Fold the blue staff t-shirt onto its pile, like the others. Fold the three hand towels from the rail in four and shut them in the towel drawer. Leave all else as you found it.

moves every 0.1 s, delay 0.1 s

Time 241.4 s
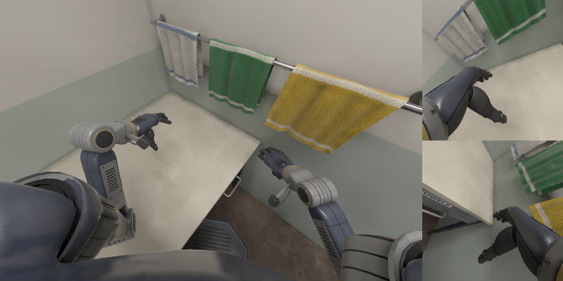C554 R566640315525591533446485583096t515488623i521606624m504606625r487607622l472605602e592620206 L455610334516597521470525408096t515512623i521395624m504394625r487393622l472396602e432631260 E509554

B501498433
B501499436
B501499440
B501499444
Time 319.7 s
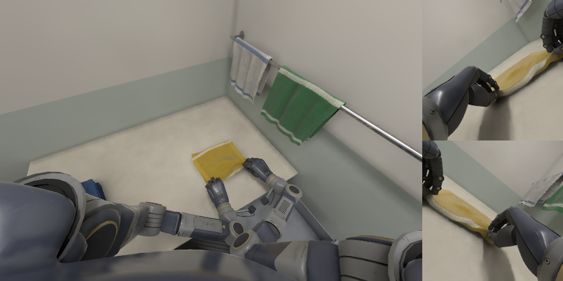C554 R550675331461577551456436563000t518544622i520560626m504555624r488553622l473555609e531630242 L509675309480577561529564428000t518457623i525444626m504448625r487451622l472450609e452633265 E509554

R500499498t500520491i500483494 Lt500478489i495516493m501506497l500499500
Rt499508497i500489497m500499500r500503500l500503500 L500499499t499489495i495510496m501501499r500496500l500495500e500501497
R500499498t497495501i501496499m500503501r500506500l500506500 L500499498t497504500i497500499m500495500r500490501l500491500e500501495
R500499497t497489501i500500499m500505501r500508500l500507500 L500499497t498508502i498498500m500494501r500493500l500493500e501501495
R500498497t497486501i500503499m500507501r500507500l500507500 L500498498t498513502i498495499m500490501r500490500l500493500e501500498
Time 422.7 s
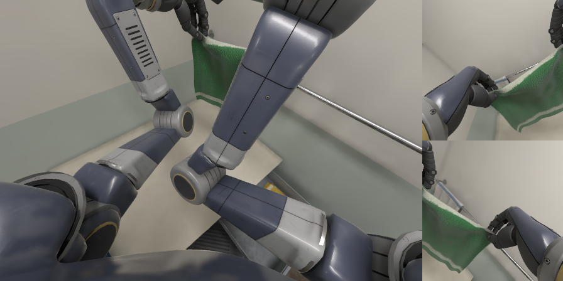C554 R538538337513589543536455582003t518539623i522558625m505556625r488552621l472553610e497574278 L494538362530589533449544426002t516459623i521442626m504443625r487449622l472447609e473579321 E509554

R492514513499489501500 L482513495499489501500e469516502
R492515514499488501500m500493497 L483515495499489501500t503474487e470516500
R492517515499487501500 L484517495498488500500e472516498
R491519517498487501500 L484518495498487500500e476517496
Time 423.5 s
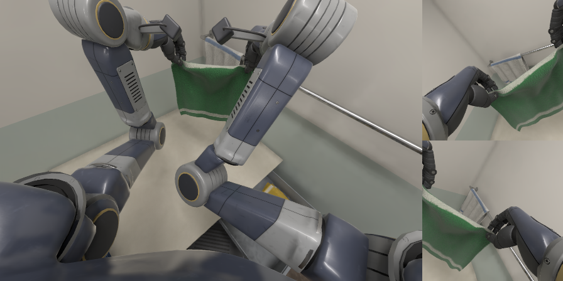C554 R529553351496591541506459591003t519539623i522558625m504555625r488552621l472553610e498579277 L479554359517591538477541412002t516459623i521442626m504443625r487449622l472447609e452593318 E509554

R498505504500496500500 L497505497
R500502500 L500502498500499501500
Rr500499500
hold
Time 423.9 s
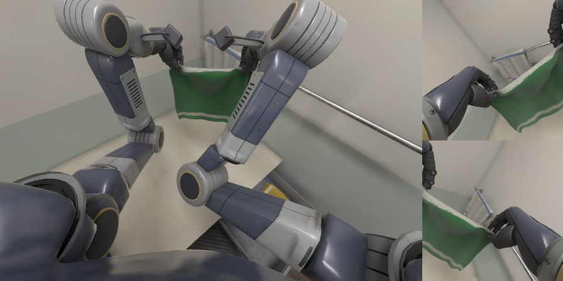C554 R528555353495591541502459591003t519539623i521558625m504555625r488552621l472553610e499580278 L478555359515591538480540411002t515459623i521442626m504443625r487449622l472447609e451594317 E509554

hold
hold
hold
R502499498 L502498498
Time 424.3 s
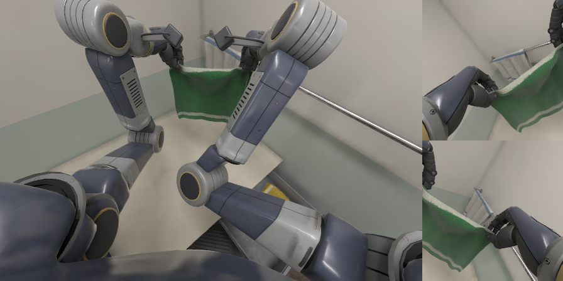C554 R528555353495591541502459591003t519539623i521558625m504555625r488551621l472553610e499580278 L478555359515591538480540411002t515459623i521442626m504443625r487449622l472447609e451594317 E509554

R503499498 L503498498
hold
hold
hold
hold
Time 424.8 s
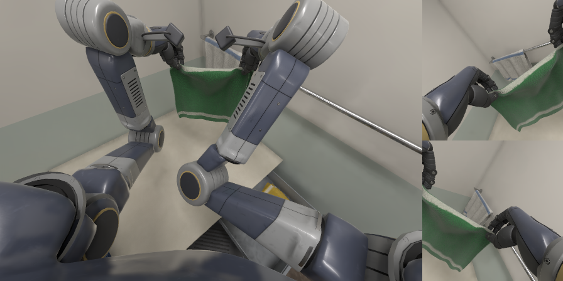C554 R528555353495591541503459591003t519539623i521558625m504555625r488551621l472553610e499580278 L478555359515591538480540411002t515459623i521442626m504443625r487449622l472447609e452594318 E509554

hold
hold
R499501501500499500500 L499501499500498500500
R496503505499497500500 L496503500500497500500
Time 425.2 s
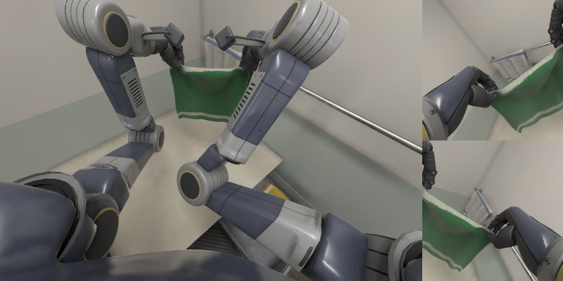C554 R528555353494591541502459591003t519539623i521558625m504555625r488551621l472553610e499580278 L478555359515591538481540410002t515459623i521442626m504443625r487449622l472447609e452594317 E509554

R492506511499495500500 L491505501499495500500
R488508517499492500500 L487508503499492500500
R484512523499490500500 L483512505499489500500
R481514527499488501500 L481515505499488500500
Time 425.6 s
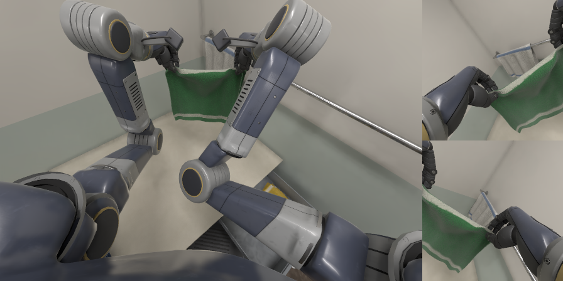C554 R522559361490592538491461592002t519539623i521558625m504555625r488551621l472553610e500580280 L472559361510592538492539408002t515459623i521442626m504443625r487449622l472447609e449597316 E509554

R481516527499487501500 L482515504499488500500
R481516526499487500500e506498508 L483516503499487500500
R481516524499488500500e506497508 L485516502499488500500
R482516522500488500500e507500508 L486516502499489500500
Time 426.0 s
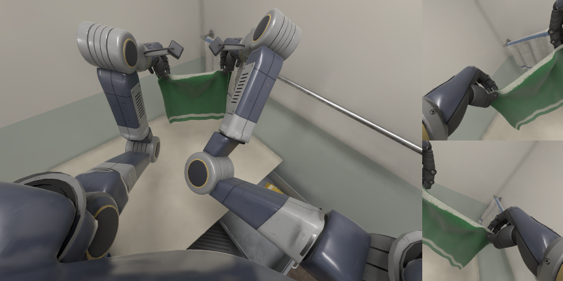C554 R513567373483593533474464589002t520539623i521558625m504555624r488551621l472553610e503579283 L463567363504593538509537408002t515459623i521442626m504443625r487449622l472447609e447603311 E509554

R483517520500489500500 L487516501499489500500
R484517519499490500500 L489516501499489500500
R485516517499490500500 L491517501499489500500
R486516516500490500500 L492517500499490500500
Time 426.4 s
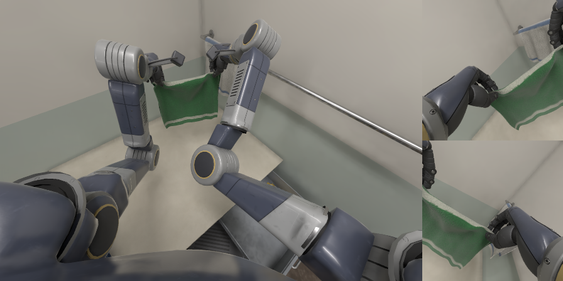C554 R505575382479594528459465584002t520539623i521558625m504555624r488551621l472553610e507579287 L458575364498593536525535410002t515459623i521442626m504443625r487449622l472447609e446609307 E509554

R487517514500491500500 L493517499499491500500e496512489
R488517513500491500500 L494517498500491501500
R488517512500492500500 L494517498500492500500t504473487
R489517510500492500500 L496517498499492500500
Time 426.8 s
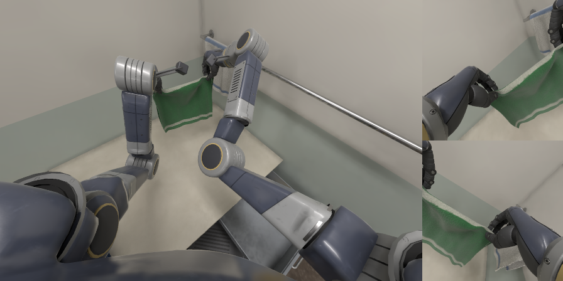C554 R499582388475594524448466578002t521539623i521558625m504554624r488551621l472553610e511579291 L454583364493594535537535414002t515459623i521442626m504443625r487449622l472447609e445614301 E509554

R491518509500493500500 L497517498499493500500r500501500
R492518508500494501500 L498518498500494500500
R492518506500494501500 L498518498500494500500
R493517505501495500500 L498518498500495500500l500501500
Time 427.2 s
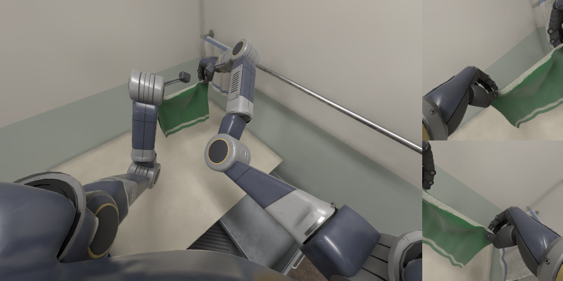C554 R494591393472594521440466573002t521540623i521558625m504554624r488551621l472553610e515579294 L452591364490594533545534418002t515459623i521442626m504443625r487449622l472447609e446619295 E509554

R494517504501496500500e505500504 L499518498500495500500
R495518503500496500500 L499518498500496500500
R497518502500496500500 L500518497500497500500
R498518502 L500518498500497500500
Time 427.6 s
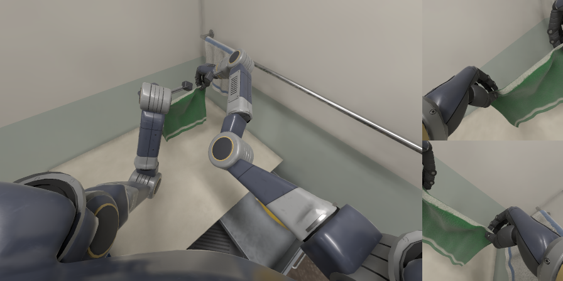C554 R491599395471594520436466569002t521540623i521558625m504554624r488551621l472553610e517580295 L451599364488594532550534420002t515459623i521442626m504443625r487449622l472448609e446624288 E509554

R499518500500499500500 L501518498
R500518499500499500500 L501518498500499500500
R501519498 L501519497
R503519496 L503519496
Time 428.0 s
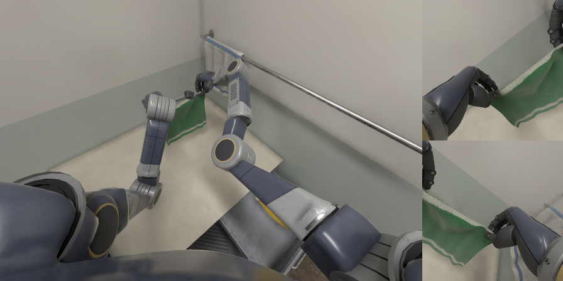C554 R491608395471594519435466568002t521540623i521558625m504554624r488551621l472553610e518584295 L451608363488594532552533421002t515459623i521443626m504443625r487449622l472448609e447628281 E509554

R506519493501500500500 L505519493501500501500
R508520490 L508519490
R509520487501500501500 L510520487501500501500
R510520486501499501500e498514490 L511520486
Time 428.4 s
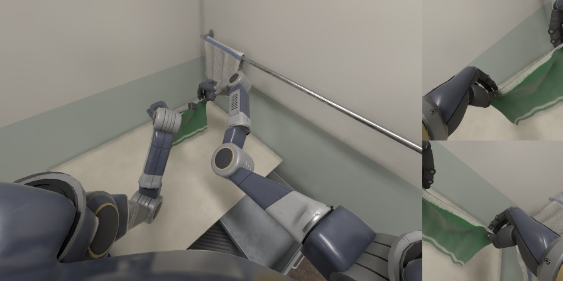C554 R494617392471593520435465567002t521540623i521558625m504554624r488551621l472553610e518591291 L454617360487594533552535422002t515459623i521442626m504443625r487449622l472448609e449632270 E509554

R511520486501499501500e498513490 L511520486501500501500
R512520486501500501500 L511520486502500501500
R511520486501500501500 L511520486
R510519486501500501500 L511519487501500501500
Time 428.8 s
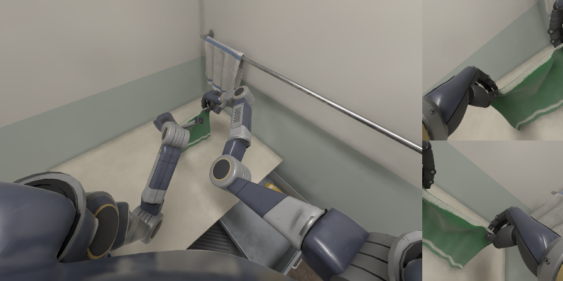C554 R498627386469593522435463566002t521540623i521558625m504554624r488551621l472553610e517598286 L459626354486593535551537423002t515459623i521442626m504443626r487449622l472448609e450634258 E509554

R510518486501500501500 L511518487502500502500
R511518487502500501500 L511518486502500502500
R512518486502500502500 L511518486502500502500
R511518486503500502500 L511518486503500502500
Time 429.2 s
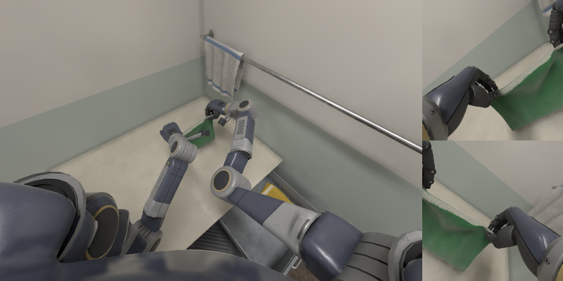C554 R502634382468592524436460566001t521540623i521558625m504554624r488551621l472553610e518603282 L463634350483591537550540423002t515459623i521442626m504443626r487449622l472448609e451634250 E509554

R511518486503500502500 L511518485503500502500
R512517485503500503500e503511489 L511518485503500502500
R512517485503500503500 L512517485503500502500
R511517485503499502500 L512517485503500502500
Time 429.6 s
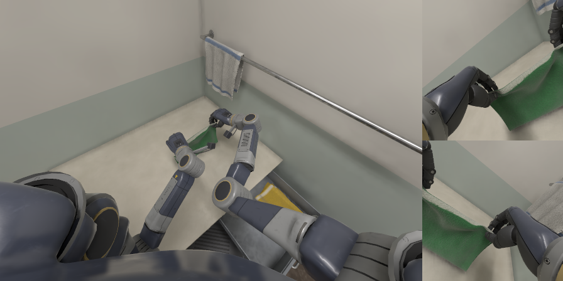C554 R507643375464589529438454564001t521540623i521558626m504554624r488551621l472553610e519611274 L468643343480589541549546426002t515459623i521442626m504443626r487449622l472448609e451633237 E509554

R512517485503499502500 L512517485503500503500i499518492
R512517485503500503500m500494497 L512517485503500503500
R511516485503500503500 L511516485503500502500
R511516485502500502500i498482493 L511516485503500502500i497518493
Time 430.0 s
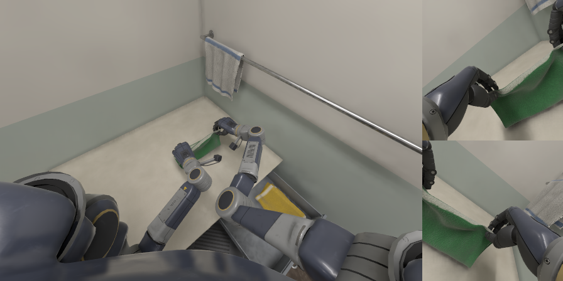C554 R512651369460586533440449561001t521540623i521558626m504554624r488551621l472553610e522617268 L473651337477586546547551428002t516459623i523443626m504442626r487449622l472448609e450632231 E509554

R511516485502500502500 L511515485502500502500
R511515485503500502500t498526488 L511515485502500502500
R511515485502500502500 L511515486502499502500e500499497
R511514486502500502500 L511515486502500502500e501500498
